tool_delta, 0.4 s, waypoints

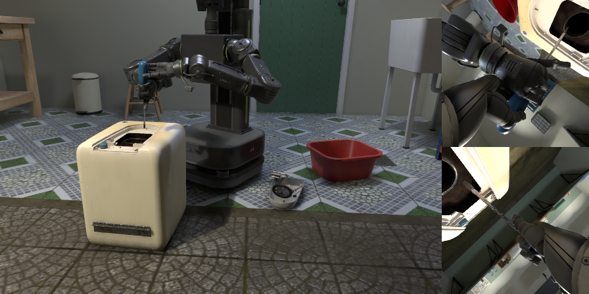R -325 226 1269, -82 6 -56, 57 17 -81, 0, tips 54 82 65, 19 39 47, 4 30 61, -9 29 61, -24 43 68. L -279 157 1284, -83 -1 -56, 55 -21 -81, 25, tips 12 -21 104, 15 -60 106, 2 -58 104, -12 -53 103, -23 -53 92. Base. Camera 779, 0 31 95, 100 0 0

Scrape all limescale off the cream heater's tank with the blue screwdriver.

R497503495499499500500t500499502i500503500m500501494r500501496l500498498 L500505500499500501485t500460478i502530488m502512496r501504499l500500500 B500500500
